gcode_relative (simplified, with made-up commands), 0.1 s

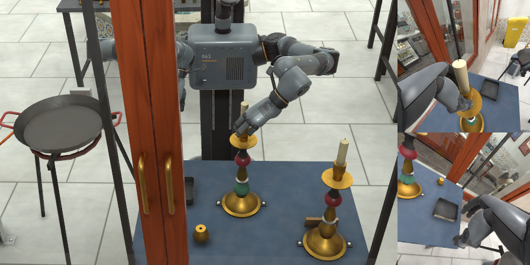R 412 -173 249, 0 0 -100, 95 -32 0, 60, tips 17 8 123, 27 85 125, 6 85 124, -13 40 67. L 634 56 354, -34 -33 -88, -70 71 0, 40, tips 17 -18 124, 26 -75 125, 6 -75 125, -13 -40 66. Base. Camera 1890 -46 1314, -79 -3 -61, -1 100 -3

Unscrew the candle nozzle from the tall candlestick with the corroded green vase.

T1 G91 G1 X0.0 Y0.0 Z0.0 A0.0 B0.0 C0.0 S60.5
T2 G91 G1 X0.0 Y0.0 Z0.0 A0.1 B-0.1 C-6.1 S39.7
